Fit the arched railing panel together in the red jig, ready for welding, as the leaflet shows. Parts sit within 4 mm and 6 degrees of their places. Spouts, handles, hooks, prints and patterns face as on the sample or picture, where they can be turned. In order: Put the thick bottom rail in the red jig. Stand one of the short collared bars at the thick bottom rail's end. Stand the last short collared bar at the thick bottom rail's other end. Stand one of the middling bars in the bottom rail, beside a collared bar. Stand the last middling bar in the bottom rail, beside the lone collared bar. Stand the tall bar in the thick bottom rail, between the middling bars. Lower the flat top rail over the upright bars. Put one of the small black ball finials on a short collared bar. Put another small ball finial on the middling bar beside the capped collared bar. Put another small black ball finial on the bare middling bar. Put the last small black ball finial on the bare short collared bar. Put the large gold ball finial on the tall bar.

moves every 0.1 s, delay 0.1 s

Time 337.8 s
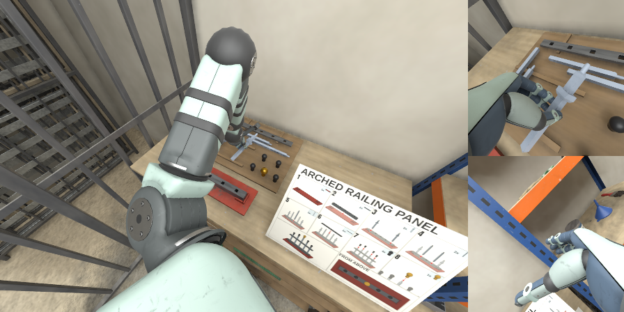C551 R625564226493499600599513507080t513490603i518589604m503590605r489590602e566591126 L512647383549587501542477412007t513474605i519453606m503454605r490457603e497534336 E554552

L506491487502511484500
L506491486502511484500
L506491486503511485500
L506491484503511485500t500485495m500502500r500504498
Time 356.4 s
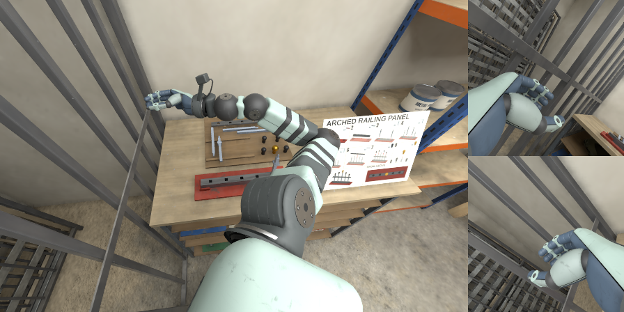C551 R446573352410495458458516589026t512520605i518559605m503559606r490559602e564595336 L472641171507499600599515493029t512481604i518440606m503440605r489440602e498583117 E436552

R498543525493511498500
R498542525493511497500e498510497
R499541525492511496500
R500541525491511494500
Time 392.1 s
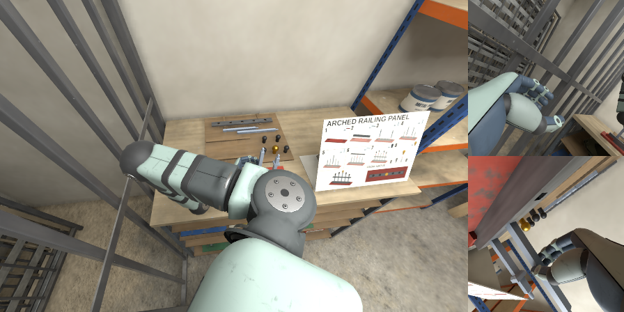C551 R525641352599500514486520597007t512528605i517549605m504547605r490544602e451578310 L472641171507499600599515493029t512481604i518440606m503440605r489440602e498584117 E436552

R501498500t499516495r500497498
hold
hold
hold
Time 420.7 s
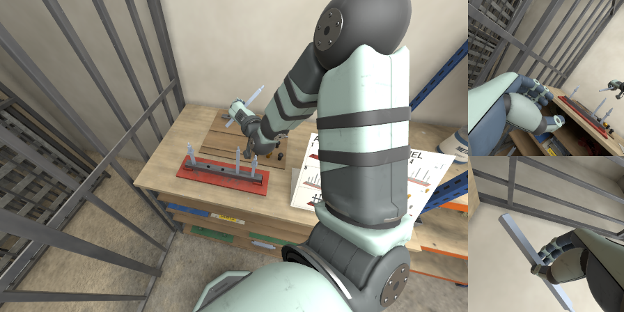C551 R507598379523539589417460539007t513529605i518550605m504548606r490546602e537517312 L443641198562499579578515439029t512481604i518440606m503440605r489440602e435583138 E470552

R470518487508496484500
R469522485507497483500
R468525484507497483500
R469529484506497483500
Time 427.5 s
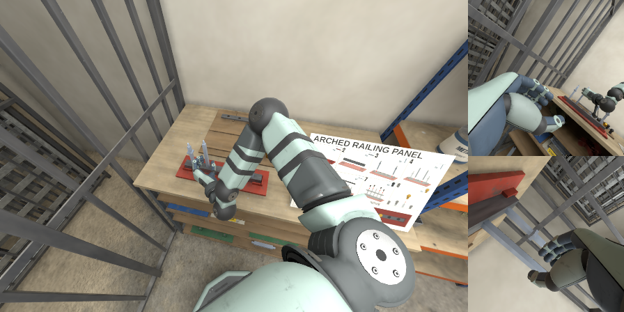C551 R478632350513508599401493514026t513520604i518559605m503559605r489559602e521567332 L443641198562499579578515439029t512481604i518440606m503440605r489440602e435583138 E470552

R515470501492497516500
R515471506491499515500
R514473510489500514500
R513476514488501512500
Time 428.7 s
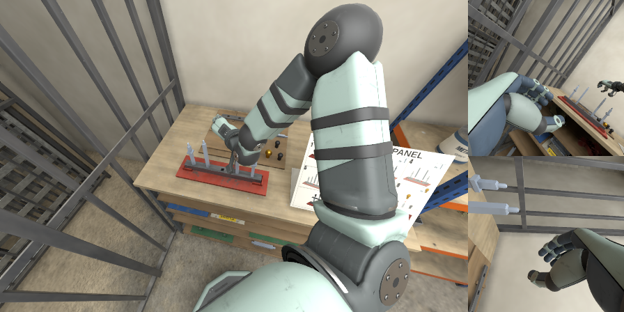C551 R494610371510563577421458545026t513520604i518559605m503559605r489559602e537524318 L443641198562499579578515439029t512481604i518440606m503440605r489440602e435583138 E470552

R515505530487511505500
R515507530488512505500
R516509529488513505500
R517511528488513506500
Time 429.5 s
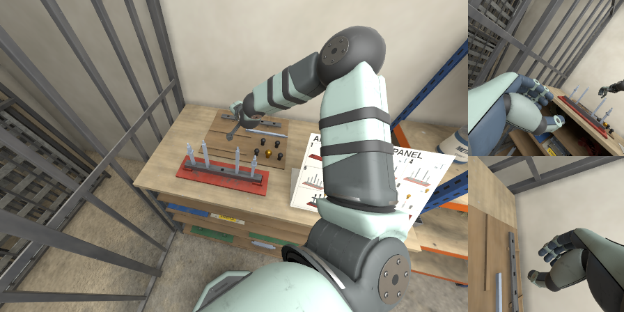C551 R509620396520588542453471583026t513520604i518559605m503559605r489559602e546531324 L443641198562499579578515439029t512481604i518440606m503440605r489440602e435583138 E470552

R524519525490514507500
R526521524491514507500
R528523524492514507500
R529524523492514507500
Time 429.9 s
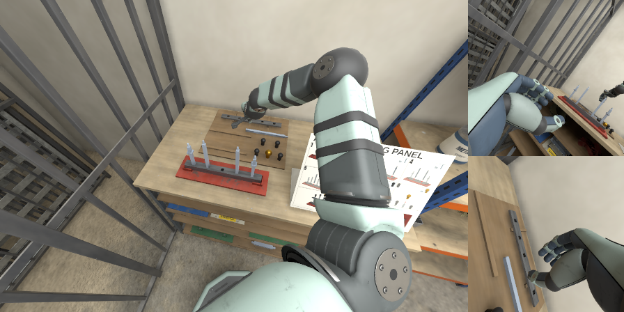C551 R520630407518595524475481595026t513520604i518559605m503559605r489559602e548540329 L443641198562499579578515439029t512481604i518440606m503440605r489440602e435583138 E470552

R531525522493514508500
R532526521493514508500
R533526520493514508500
R530524517495512508500
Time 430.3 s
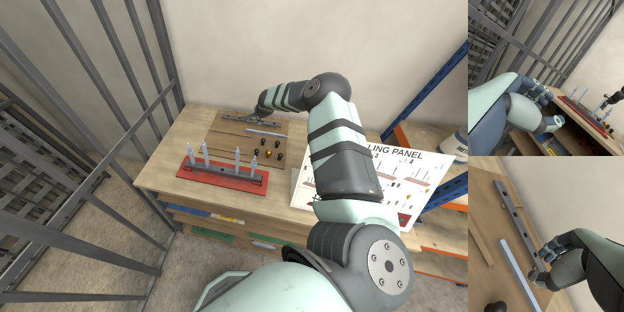C551 R533642417510599509499491600026t513520604i518559605m503559605r489559602e549553333 L443641198562499579578515439029t512481604i518440606m503440605r489440602e434583138 E470552

R527521513496510507500
R520514509497508505500
R512508506498505503500
R505504502
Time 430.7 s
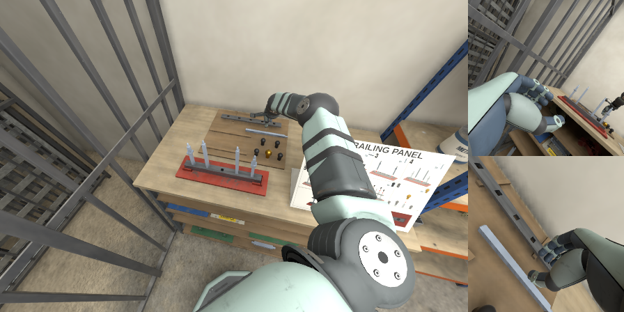C551 R543650422502600502514498599026t513520604i518559605m503559605r489559602e549566336 L443641197562499579578515439029t512481604i518440606m503440605r489440602e434583137 E470552

hold
hold
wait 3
R499499499
hold
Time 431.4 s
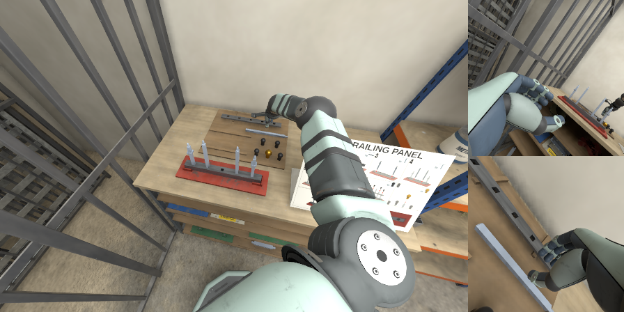C551 R544651422501600501514498599026t513520604i518559605m503559605r489559602e549568336 L443641197562499579578515439029t512481604i518440606m503440605r489440602e434583138 E470552

hold
hold
R500502499
R500507499
R500513499
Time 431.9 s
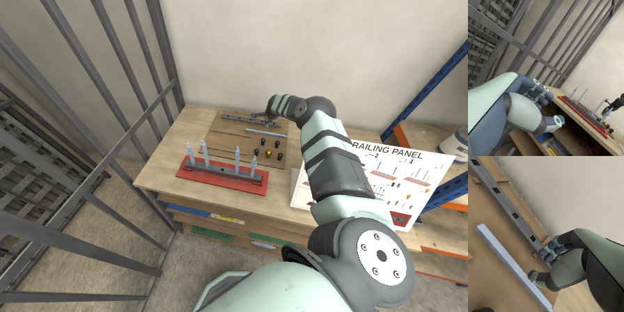C551 R544651422501600502514498599026t513520604i518559605m503559605r489559602e549569336 L443641198562499579578515439029t512481604i518440606m503440605r489440602e434583138 E470552

R501519498
R501521498499500500500
R501520498
R501516499
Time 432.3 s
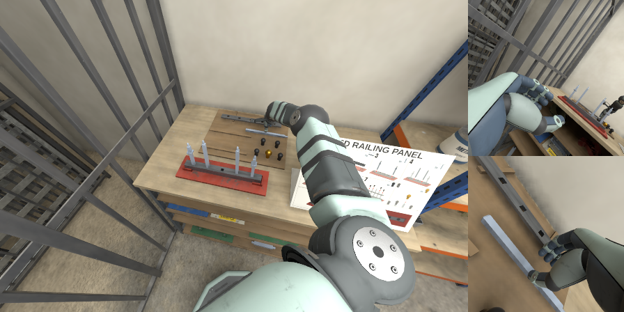C551 R544659422501600501514499599026t513520604i518559605m503559605r489559602e547576336 L443641198562499579578515439029t512481604i518440606m503440605r489440602e434583138 E470552

R500512499i500498500m500499501r500498500
R500507499t500503501i500494500m500496501r500495500
R501503499m500495500
R501501499t500504501i500494500m500494500r500495500
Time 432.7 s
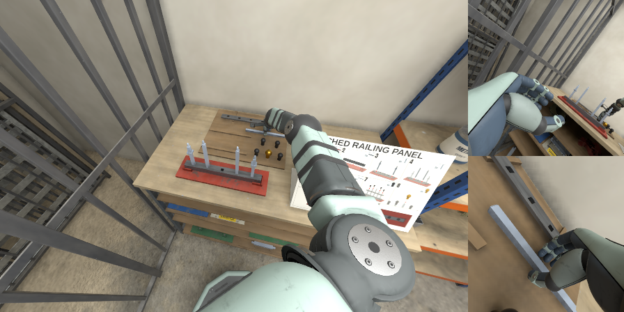C551 R544665422501600500514499599024t513520604i518557606m503558606r489557602e546582336 L443641197562499579578515439029t512481604i518440606m503440605r489440602e434583137 E470552

Rt500505500i500494500m500494500r500495500
Rt500506500i500494500m500494500r500495500
Rt500507500i500494500m500494500r500495500
Rt499506499i500499499m500494499r500495500
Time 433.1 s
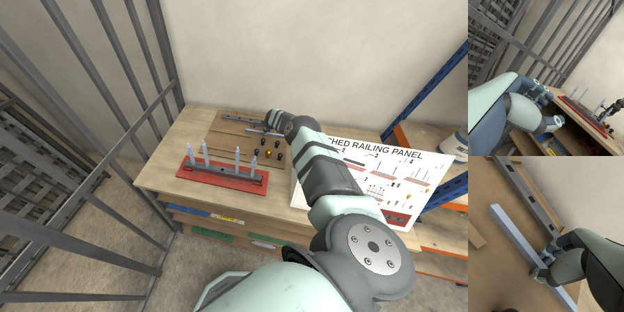C551 R544665422501600501514499599012t513525605i518550606m503551606r489551602e546582336 L443641197562499579578515439029t512481604i518440606m503440605r489440602e434583138 E470552

Rt500501499m500494499r500495500
Rt500506498i500495498m500498499r500494500
Rt501512497i500491498m501497498r500494500
Rt501518495i499490498m501497498r500498499
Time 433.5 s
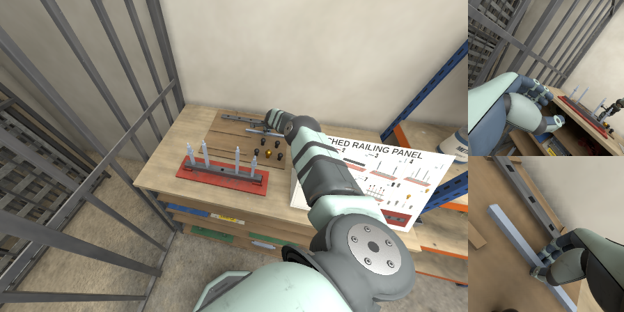C551 R544665422501600501514499599009t513526605i518549605m503547606r489545603e546582336 L443641198562499579578515439029t512481604i518440606m503440605r489440602e434583138 E470552

R500496499t501519494i499491497r501497499
R500493499i499491497r501496498
R500486499501499500500t501517494i499490496m500496498r501496498
R499480497501498500500
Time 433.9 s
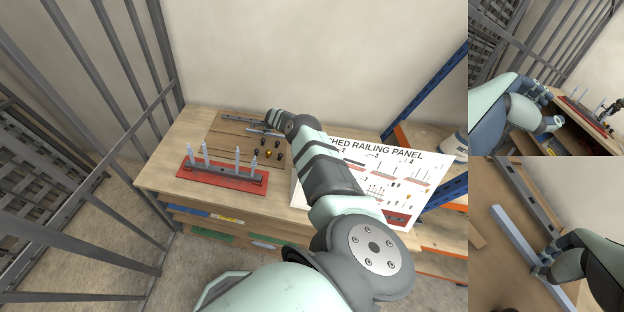C551 R544665422501600500514499599007t513528605i518548606m504547605r489544603e546581336 L443641197562499579578515439029t512481604i518440606m503440605r489440602e434583137 E470552

R494473493501495499500
R490469490502491498500i500489496r500499499e514466499
R486466485503488497500
R483466481504485496500
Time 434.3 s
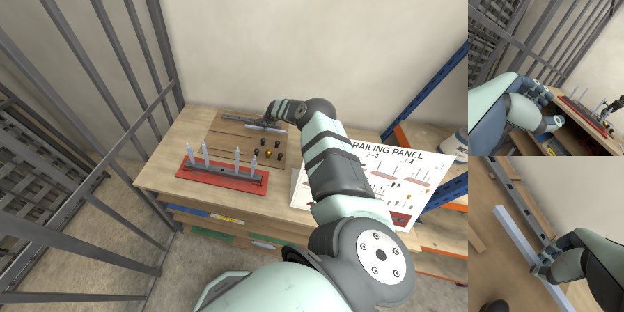C551 R541654419503600503506497600007t514528605i517548606m504546605r490543602e551568336 L443641197562499579578515439029t512481604i518440606m503440605r489440602e435583137 E470552

R481466478505484495500
R481466477505484495500
R480467476506483495500
R480468476506483495500
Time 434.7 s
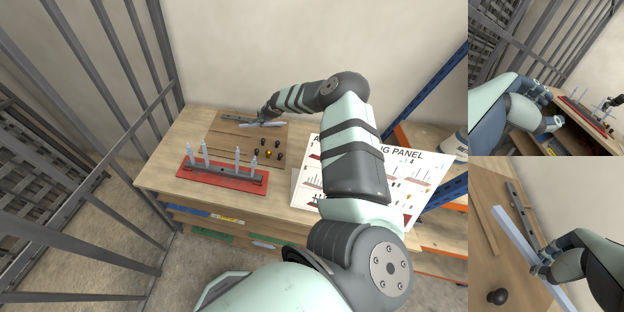C551 R533640411508599511482491598007t514528605i518548606m504546605r489544602e557550331 L443641197562499579578515439029t512481604i518440606m503440605r489440602e434583137 E470552

R481469476507484495500
R481470475508485494500
R480472474509485494500
R481473474510485494500t499517494m500497499e509481486
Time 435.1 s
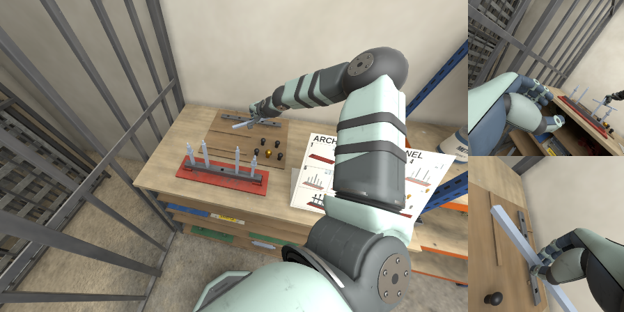C551 R524627401512596524457483589007t514528605i518548606m504546605r489544602e561538325 L443641198562499579578515439029t512481604i518440606m503440605r489440602e434583137 E470552

R481475475510486494500
R482477475510487494500
R482478475511487494500
R481480475512487494500
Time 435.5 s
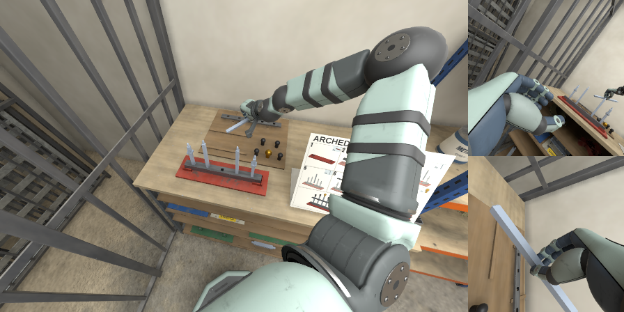C551 R516616391513590542437475574007t513528605i518548606m503547606r489544602e564529319 L443641198562499579578515439029t512481604i518440606m503440605r489440602e434583138 E470552

R482483474512488493500
R483484475513489493500
R483487476513490493500
R484490476513490492500e494495497
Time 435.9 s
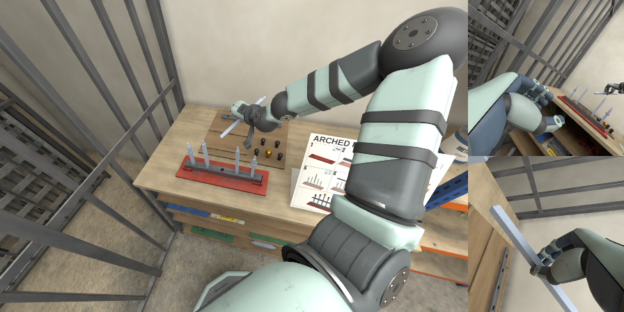C551 R507608381513579560422470555007t513528605i518548606m503547606r489544602e563524315 L443641198562499579578515439029t512481604i518440606m503440605r489440602e434583138 E470552

R485492477514491492500
R485495478514492492500t499516494i499488495
R485499479514492490500
R486502480514493490500
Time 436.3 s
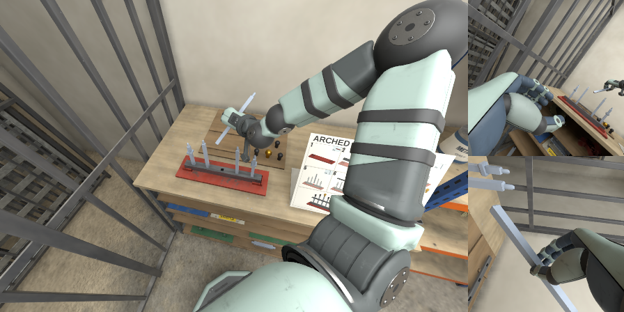C551 R500604371512562577412471537007t513528605i518548606m503547606r489544602e559522314 L443641198562499579578515439029t512481604i518440606m503440605r489440602e434583138 E470552

R487505481514495490500
R488508483514496489500e465506509
R489512485513496488500e462510509
R490516486513497488500e468518514
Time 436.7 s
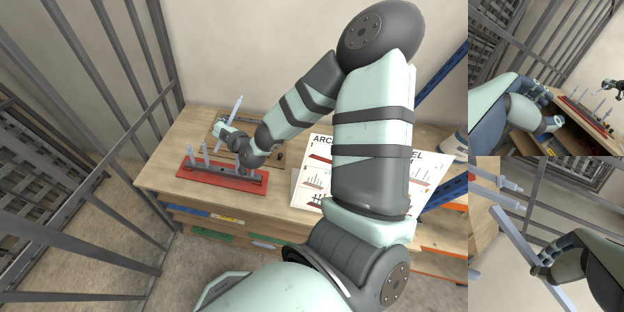C551 R494605364513542590405480523007t513527605i517547606m503546605r489544602e546523318 L443641198562499579578515439029t512481604i518440606m503440605r489440602e434583138 E470552

R492520488513498487500
R495524492512500486500
R495528494511501486500
R496531496510502486500
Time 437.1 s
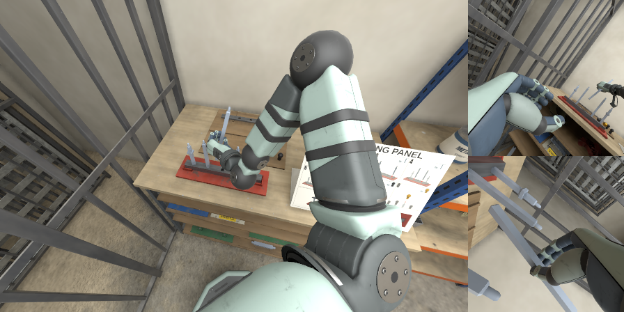C551 R490613359517521596402497518007t513527605i517547606m503546605r489544602e535535325 L443641198562499579578515439029t512481604i518440606m503440605r489440602e435583138 E470552

R497530497509502487500
R498527498507502488500
R500520499505502491500m500498499
R501513499503502495500
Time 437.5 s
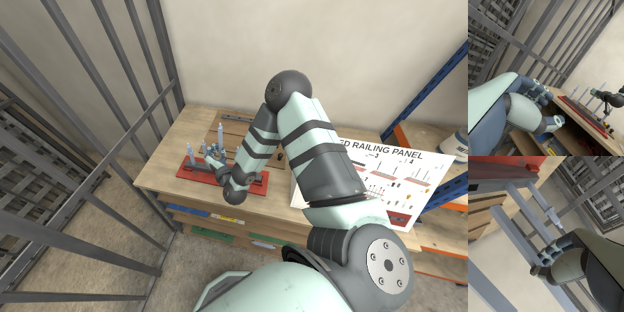C551 R489626358522504597403514522007t513527605i517547606m503546605r489544602e528553332 L443641198562499579578515439029t512481604i518440606m503440605r489440602e435583138 E470552

R501506499
hold
hold
hold
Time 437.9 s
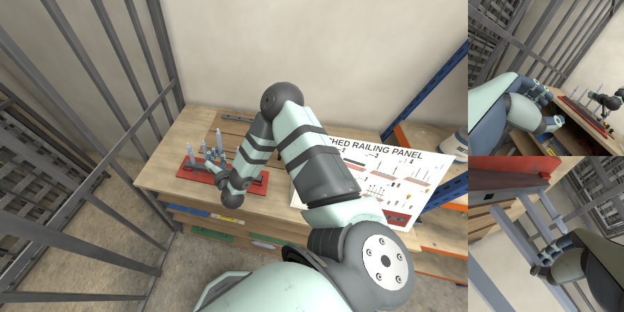C551 R489630358524500597405518524007t513527605i517547606m503547605r489544602e527558333 L443641198562499579578515439029t512481604i518440606m503440605r489440602e435583138 E470552

R501500499500499500500
R501501499500499501500
R501502500499499502500
R502504500499499502500
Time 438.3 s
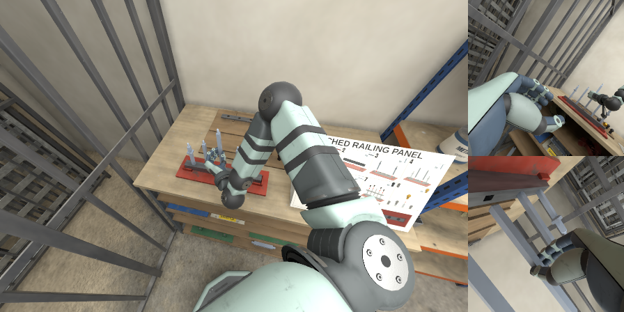C551 R488631358523501597404517523007t513527605i517548606m503547605r489544602e526557332 L443641198562499579578515439029t512481604i518440606m503440605r489440602e435583138 E470552

R502504499
R501504499500499501500
R502504500
R502505499
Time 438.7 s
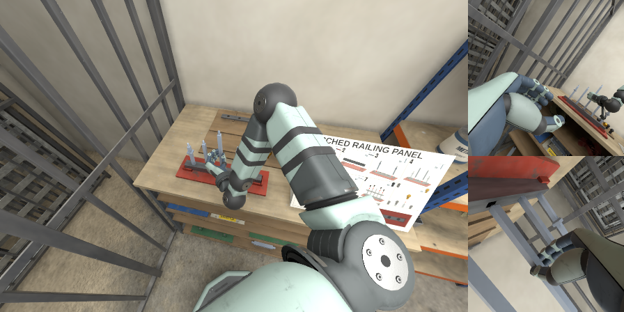C551 R489633358522502598404516521007t513527605i517548606m503547605r489544602e523558332 L443641198562499579578515439029t512481604i518440606m503440605r489440602e435583138 E470552

R501505499
R501504499
R501504499
R501504500
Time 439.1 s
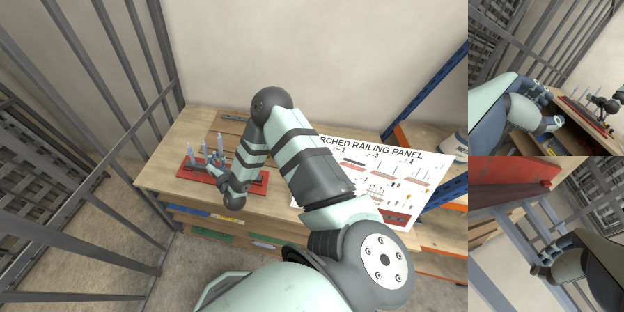C551 R489635358522502598404516521007t513527605i517547606m503547605r489544602e521560331 L443641198562499579578515439029t512481604i518440606m503440605r489440602e435583138 E470552

R501504500
R501504499t498516495
R502505499
R502505499
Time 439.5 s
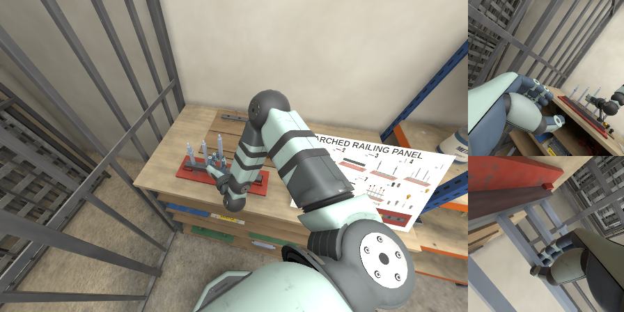C551 R489638358522502598404516521007t513527605i517547606m503547605r489544602e520561331 L443641198562499579578515439029t512481604i518440606m503440605r489440602e435583138 E470552

R501504499
R501504500
R501504500
R501504499
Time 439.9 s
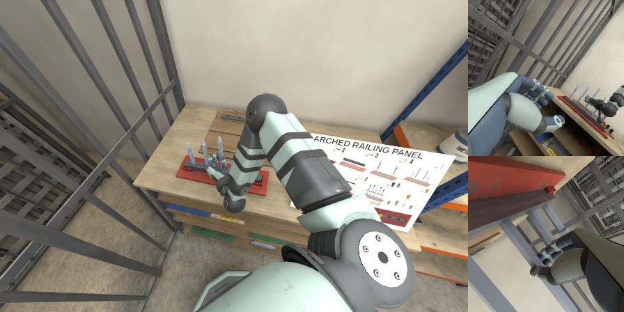C551 R489640358522502598404516521007t513527605i517547606m503547605r489544602e519564331 L443641198562499579578515439029t512481604i518440606m503440605r489440602e435583138 E470552

R501503499
R502502500
hold
R501501499t500516495m500499500
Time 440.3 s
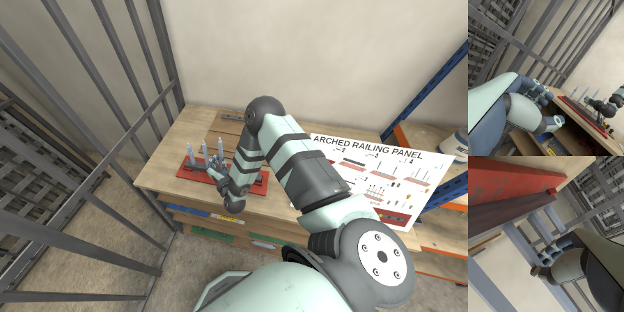C551 R489641358522501598404516521007t512527605i517547606m503547605r489544602e518565331 L443641198562499579578515439029t512481604i518440606m503440605r489440602e435583138 E470552

hold
hold
Rt500512497i500491497 L499501505499500501500t500501500i500499500m500499500r500498500
R501499500t500504499i500497499m500499500r500499500 L496503512497500502500t500505500i500495500m500495500r500495500
R501499500t500499500i500501500m500501500r500501500 L491505521495500504500t500508500i500492500m500492500r500492500
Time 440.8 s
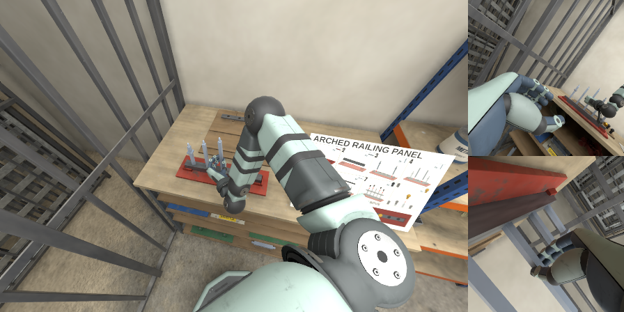C551 R489641358522501598404516521007t512527605i517547606m503547606r489544602e518565332 L443642199562499579578515439029t512481604i518440606m503440605r489440602e433583138 E470552

L488507529493501505500t500508500i500493500r500493500
Ri500501500m500502500r500501500 L485509536491501506500
Rt500499500i500501500r500502500 L483510541489501508500i500498500
Rt500497500i500503500m500503500r500504500 L483509543489502508500
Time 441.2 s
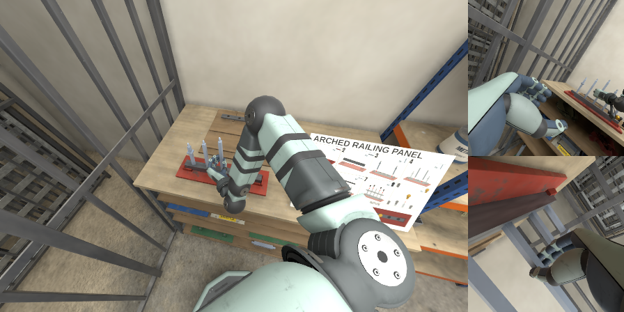C551 R489641358522502598404516521011t512525605i517549606m503548606r489546602e519565331 L437645211562512578576514437044t512489605i518432606m503432605r489432602e419583144 E470552

Rt500494499i500507499m500507499r500508500 L484507544490503507500
R501499497t500493499i500509499m500510499r500511500 L484505545490503507500
R500498493i500508500m500509500 L484504545489502508500
R499498488t500498500m500506500r500508500 L484503545490503508500
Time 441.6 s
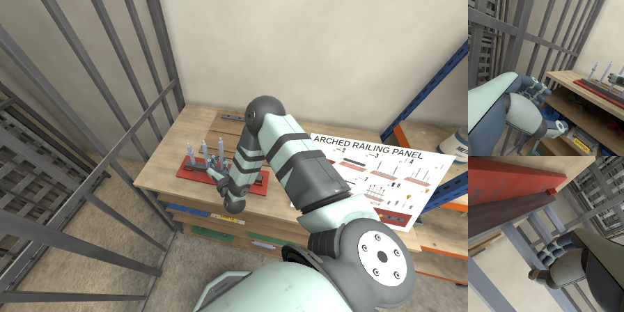C551 R489641358522502598404516521021t512520605i517555605m503554605r489553602e519565331 L430650231563531572572512432046t512490604i518431606m503432605r489431602e402582156 E470552

R498496485499499501500t500501500i500501500m500501500r500503500 L486501546491504507500
R494493483498498503500t501499500i500503500m500503500r500504500 L486498547491504507500e459490569
R490488483497497506500t501495500i501506500m500506500r501506500 L487496547491503508500e467484569
R486483486494495509500t500491500i500509500m500509500r501509500 L487493547491504509500e480477557
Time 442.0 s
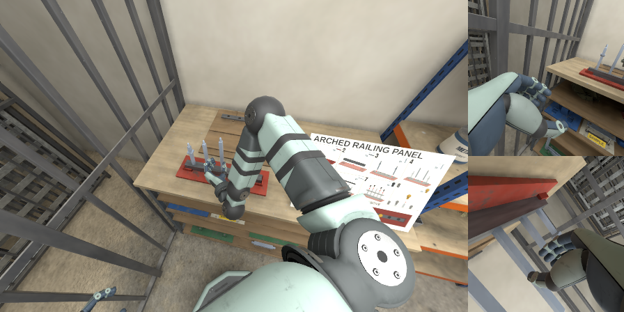C551 R487639352520503598403514519028t512519605i517559605m503560605r489560602e518565331 L423651251562547562567509426046t512490604i518431606m503432605r489431602e385579179 E470552

R484478489492493511500i500507500 L489490546492504509500
R482475492491493512500 L490487546492504509500
R481474495489493512500 L491486545492504509500
R480473500487493511500 L492483546493503510500
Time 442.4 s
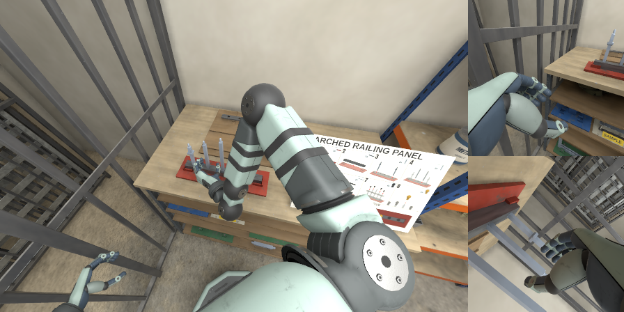C551 R479631346510517598400500510045t512510605i517568605m503568605r490568602e517554328 L417648272559563551561508421046t512490604i518431606m503432605r489431602e379567202 E470552

R480473504486494511500 L493481545494503511500
R481473507486496510500e534478500 L494479544494502512500
R480474509485496509500 L494478543493501512500
R482474512485497508500 L496477541493501512500
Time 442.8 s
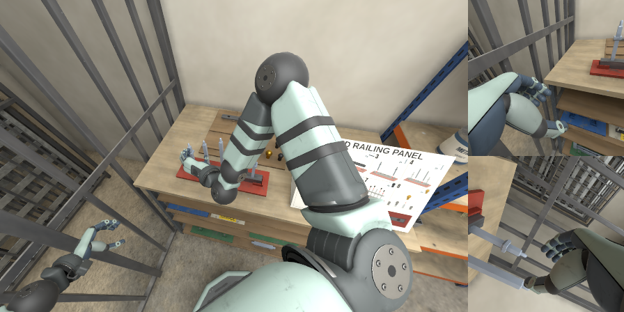C551 R469620348497538593401485503046t512510605i517568605m503569605r490569602e526540326 L413641292550576542555509417046t512490605i518431606m503432605r489431602e384550222 E470552

R485475515485498506500e554523515 L497477539494500513500
R487475519484500505500e528509504 L497477539494499514500
R484475518483501505500 L495476539494498514500
R484477519483502505500 L494476539493497515500
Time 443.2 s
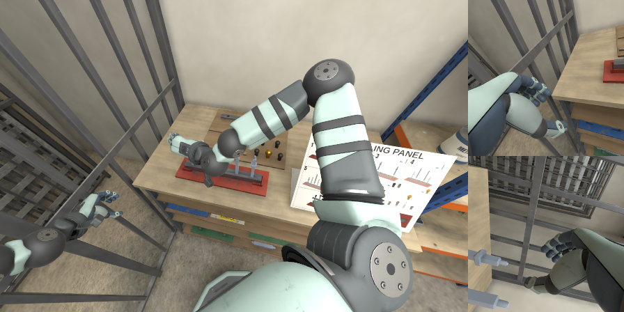C551 R460610353490558581403475505046t512510605i517568605m503569605r490569602e547546330 L410631310533588533553512416046t512490605i518431606m503432605r489431602e398532238 E470552

R486478520483504504500 L495476539493497515500
R489479522483505504500 L497477535494496514500
R490480522483506504500 L498481529494496513500
R491481521483507504500 L498486521496497510500
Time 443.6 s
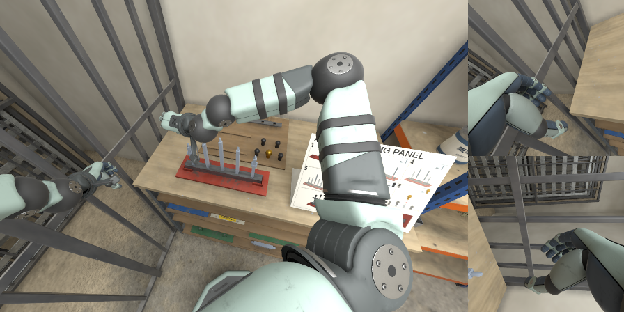C551 R454601363489576564406472518046t512510605i517568605m503569605r490569602e548542329 L407621327512596525554515417046t512490604i518431606m503432605r489431602e418522251 E470552

R492482521484508504500 L499491513497498506500
R494484521485509504500 L498495505498499504500
R496485520486510504500 L499498501
R498487519486511504500
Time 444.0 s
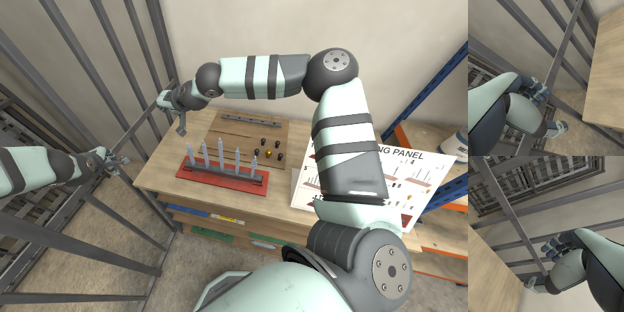C551 R451594373491590544411473537046t512510605i517568605m503569605r490569602e543540328 L406617334500598520555517418046t512490605i518431606m503432605r489431602e427522255 E470552

R500488519487511504500
R503489518488512505500
R504489517488513505500
R506490515489514506500
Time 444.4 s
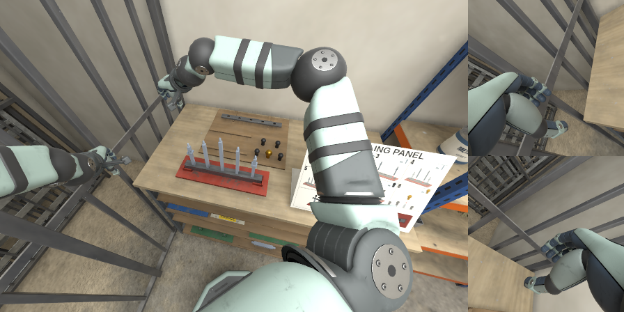C551 R451589381490596526421477557046t512510605i517568605m503569605r490569602e538540327 L406617334499598520555517418046t512490605i518431606m503432605r489431602e427522256 E470552

R507492513490514506500
R508493511492513505500
R508494509493511505500e494505502
R506495507495509504500e495506502
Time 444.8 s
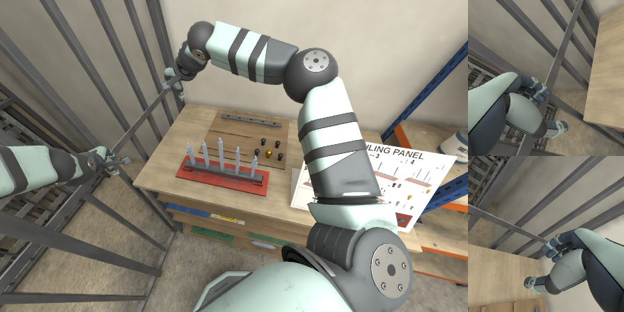C551 R454586388486598513437481576046t512510605i517568605m503569605r490569602e535540327 L406617334499598520555517418046t512490605i518431606m503432605r489431602e427522255 E470552

R505497504497506503500
R502498501499503502500
L500499498
R500499498500500500500
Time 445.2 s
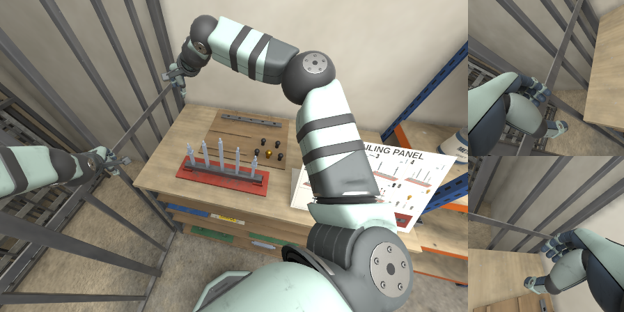C551 R455584390482598509446483582046t512510605i517568605m503569605r490569602e535541328 L406617334499598520555517418046t512490604i518431606m503432605r489431602e427522255 E470552

hold
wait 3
R501499497 L501499498
hold
hold
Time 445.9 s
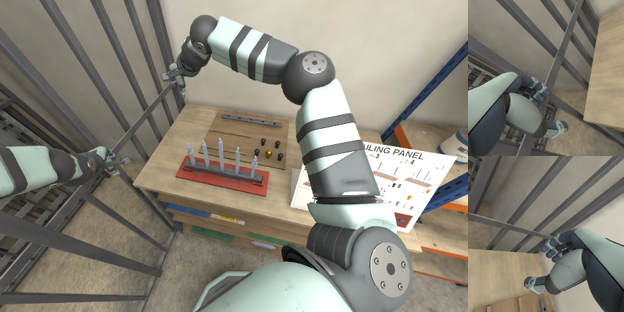C551 R455584390482598509446483582046t512510605i517568605m503569605r490569602e535541328 L406617334500598520555517418046t512490604i518431606m503432605r489431602e427522255 E470552

hold
B501500499
B503502493
B507506483
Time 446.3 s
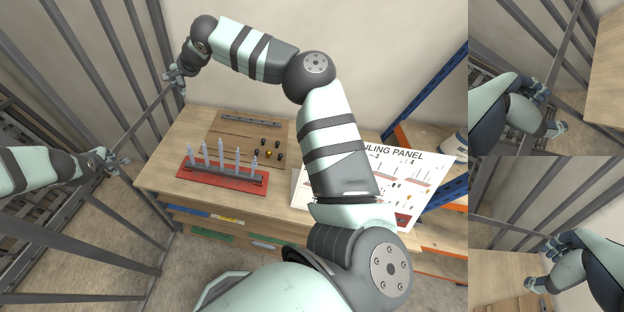C551 R455584390482598509446483582046t512510605i517568605m503569605r490569602e535541328 L406617334499598520555517418046t512490605i518431606m503432605r489431602e427521255 E470552

B512510471
B516514461
B520516452
B524518444
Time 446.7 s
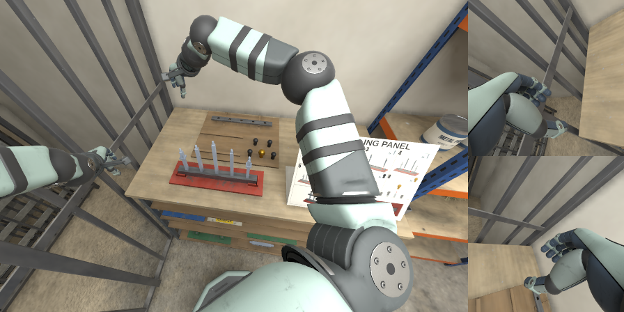C551 R455584390482598509446483582046t512510605i517568605m503569605r490569602e533542328 L406617334499598520555517418046t512490604i518431606m503432605r489431602e428522254 E470552

B527521437
B529523431
B531523427
B533524425
